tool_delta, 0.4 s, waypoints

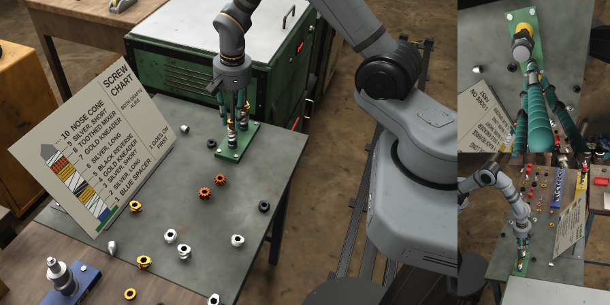R 7 719 863, 0 100 0, 99 0 12, 30. Base. Camera 841, 0 70 71, 100 1 0

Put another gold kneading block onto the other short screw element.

R500500500500500500516 B500500500
